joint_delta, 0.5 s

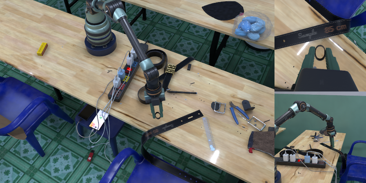R joints 29 57 63 48 26, 516 -291 542, 18 -10 -98, -82 -57 -9, 21. Camera 818 -879 1596, -34 50 -80, 86 51 -5

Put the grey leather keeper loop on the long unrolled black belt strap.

R469692201600511479
